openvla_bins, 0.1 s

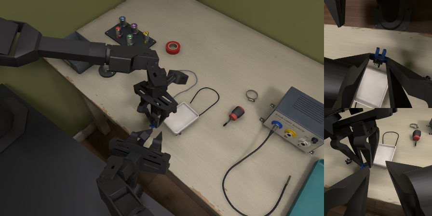R -19 72 577, 40 -39 83, 92 23 -33, 26. L -20 42 646, 4 77 64, -63 -48 61, 25. Camera 664, 0 -51 -86

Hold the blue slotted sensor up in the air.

126 126 130 127 131 121 100 129 126 126 122 111 115 57
